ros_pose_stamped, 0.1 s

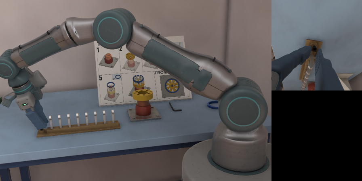R 360 592 43, 21 -26 -94, 97 -1 22, 18. Camera -712 408 491, 94 -14 -32, -16 -99 -4
pose: {position: {x: 0.3597, y: 0.5920, z: 0.0427}, orientation: {x: 0.711, y: 0.682, z: -0.014, w: 0.172}}
gripper: {position: 0.0181}

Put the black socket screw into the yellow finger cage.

pose: {position: {x: 0.3592, y: 0.5902, z: 0.0331}, orientation: {x: 0.714, y: 0.679, z: -0.016, w: 0.172}}
